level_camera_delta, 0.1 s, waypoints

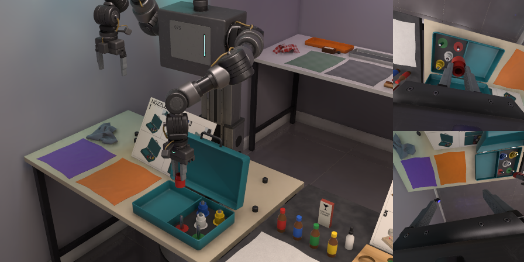R -335 679 1786, 0 100 0, 81 0 -58, 110. L -78 976 1494, 0 100 0, -75 0 66, 26. Base. Camera 1230, -1 47 88, 100 2 0

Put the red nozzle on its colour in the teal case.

R500500500 L500541500500500502493 B500500500
